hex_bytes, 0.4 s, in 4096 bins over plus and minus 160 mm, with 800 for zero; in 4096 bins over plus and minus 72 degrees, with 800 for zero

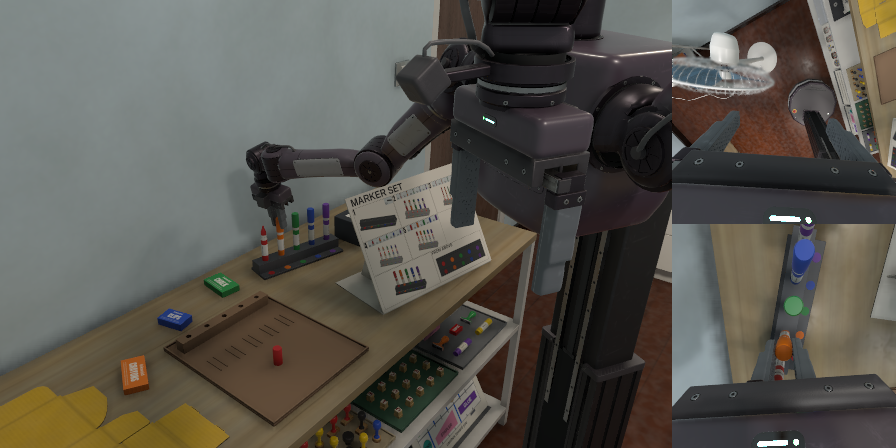R -165 710 1450, 14 97 17, 78 0 -63, 20. L 135 230 429, 0 100 0, -34 0 94, 110. Base. Camera 1647, -1 44 90, 100 1 0

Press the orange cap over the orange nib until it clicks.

7FC8068027FE8007FBB44800800800800800800000800800800
